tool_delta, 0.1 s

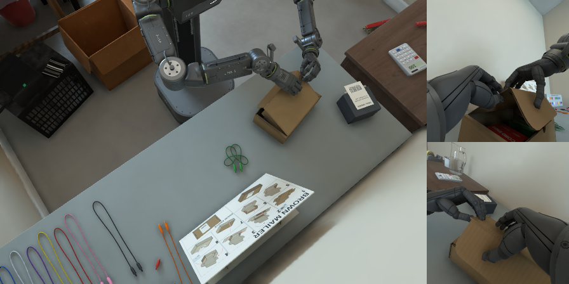R 310 1018 603, 34 92 19, 83 -20 -52, 59, tips 14 2 105, 18 74 106, 4 74 105, -10 72 103, -23 73 92. L 356 1016 635, -57 25 -78, -41 73 54, 0, tips 9 -34 103, 18 -43 104, 2 -48 105, -11 -51 103, -23 -42 91. Base. Camera 1939, 1 94 33, 100 -1 0

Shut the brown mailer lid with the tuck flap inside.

R501499499496500499484t499506500i500500500m500500500r500500500l500500500 L501500500500500500500t517464475i498519489m502509495r500502499l500500500 B500500500
